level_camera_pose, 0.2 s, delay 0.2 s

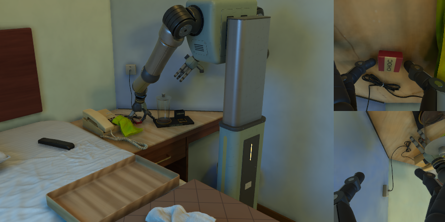R 85 522 2151, -63 75 21, -25 6 -97, 92, tips 0 -56 145, 23 102 129, 0 54 147, -23 101 131. L -191 790 2028, -14 96 26, -85 1 -52, 51, tips 0 36 145, 23 -101 130, 0 -33 147, -23 -102 129. Base. Camera 809, 0 34 94, 100 1 0
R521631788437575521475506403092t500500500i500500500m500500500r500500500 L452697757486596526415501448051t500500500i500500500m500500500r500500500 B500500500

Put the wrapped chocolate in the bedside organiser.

Rr500502498 L452698757486596526415502448038t500494500i500498498m500508500
